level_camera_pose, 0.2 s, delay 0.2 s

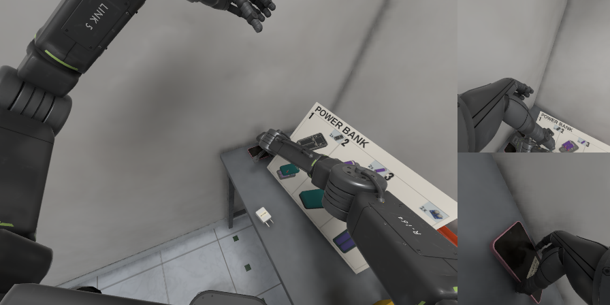R 160 639 547, 38 91 17, -41 0 91, 45, tips 12 -1 105, 12 76 105, 6 37 54, -8 33 49, -18 34 44. L 63 120 418, 77 58 -25, -32 2 -95, 81, tips 13 10 103, 18 -89 104, 3 -89 105, -11 -90 102, -24 -88 86. Base. Head 7 50. Camera 1501, 0 77 64, 100 0 0
R540660387538591517459500591045t500500500i500500500m500500500r500500500l500500500 L516530355577558475468502405081t500500500i500500500m500500500r500500500l500500500 B500500500 E500500

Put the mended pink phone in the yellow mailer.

R531652382538591517459500591030t501518501i501481500m500500499r500501499 L516530354
